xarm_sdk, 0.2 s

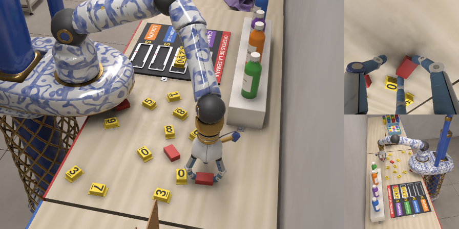R 527 -218 26, 0 0 -100, 10 -99 0, 61, tips 0 -45 147, 32 16 150, -31 14 149. Base. Camera 601 -959 945, -17 71 -68, 97 22 0
arm.set_servo_cartesian([527.3, -218.4, 25.6, -179.9, 0.1, 5.9])
arm.set_gripper_position(364)
arm.move_thumb(0.0, -44.9, 146.6)
arm.move_index(32.0, 15.9, 149.8)
arm.move_middle(-31.3, 14.5, 149.3)
base.move(0.0, 0.0, 0.0)

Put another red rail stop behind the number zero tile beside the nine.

arm.set_servo_cartesian([525.7, -216.0, 33.4, -179.4, 0.0, 6.9])
arm.set_gripper_position(276)
arm.move_thumb(0.0, -45.4, 146.5)
arm.move_index(20.5, 13.8, 147.8)
arm.move_middle(-20.2, 13.1, 147.2)
